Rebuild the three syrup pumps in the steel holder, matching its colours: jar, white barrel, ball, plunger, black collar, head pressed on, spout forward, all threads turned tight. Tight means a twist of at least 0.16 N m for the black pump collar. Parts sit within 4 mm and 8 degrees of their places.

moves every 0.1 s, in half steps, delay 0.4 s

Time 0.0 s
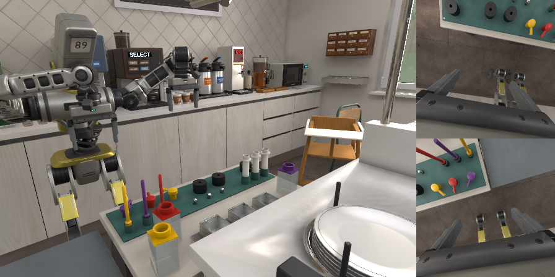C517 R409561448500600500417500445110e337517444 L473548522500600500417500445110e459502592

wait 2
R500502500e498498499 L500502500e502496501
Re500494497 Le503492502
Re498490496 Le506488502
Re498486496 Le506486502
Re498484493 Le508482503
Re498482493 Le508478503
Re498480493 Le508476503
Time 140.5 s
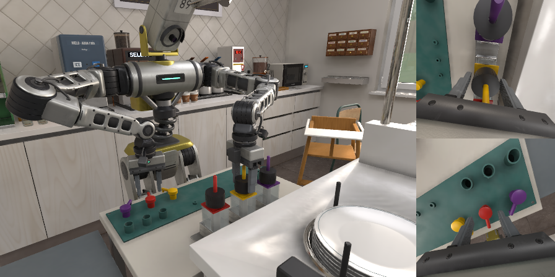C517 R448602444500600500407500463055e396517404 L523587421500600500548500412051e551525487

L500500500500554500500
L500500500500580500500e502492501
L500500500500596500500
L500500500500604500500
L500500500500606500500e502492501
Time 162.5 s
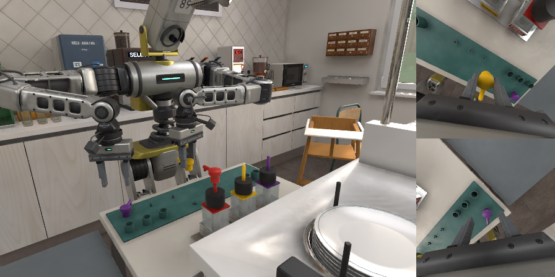C517 R427587422501600500400501497055e355515427 L485577444500600500438500421032e547523484

R500516500 L582462450498516499500e511472509
R500508500 L577464453500514500500e505476504
R500506500 L570470456501512498500e498482499
R500504500 L555480465498512499500e497484498
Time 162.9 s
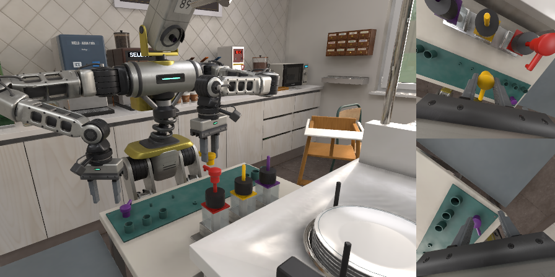C517 R421601423501600500400501509055e355517427 L505568432500600500428500430032e552518487

L538492477498512499500
R500500500 L520502490
L505510496
L500510500
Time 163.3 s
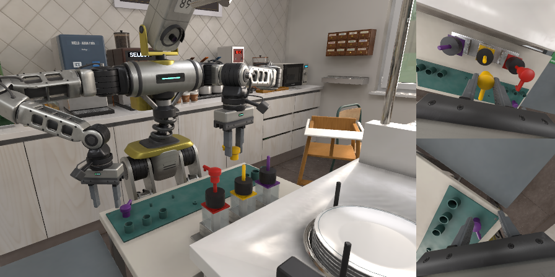C517 R421602424501600500400501509055e355517427 L519562423500600500423500437032e552514487

L500506500
L500504500
hold
hold
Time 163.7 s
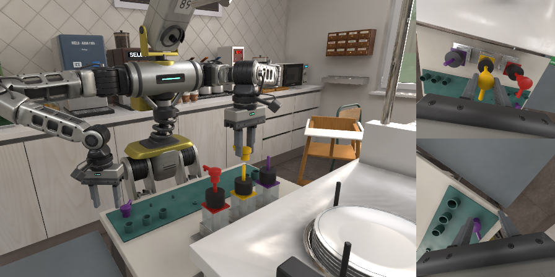C517 R421602424501600500400501509055e355517427 L523562421500600500420500440032e552514487

hold
R511500509 L496510502500498500500
R525500517 L496520502500496500500
R541510529500502500500 L499526502500496500500
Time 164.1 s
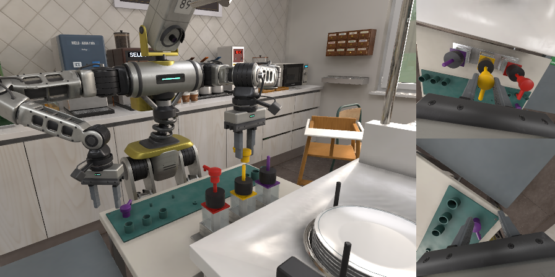C517 R421602424501600500400501509055e355517427 L523563421500600500420500440032e552514487

R547520537 L500526500
R536530528 L500530500
R522536514 L500534500
R509534505 L500540500
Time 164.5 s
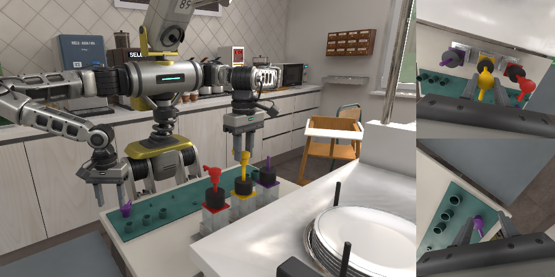C517 R427604428501600500400501510055e360517422 L522567422500600500422500438032e552516487

R503528500 L502544501
R501518498 L502542501
hold
hold
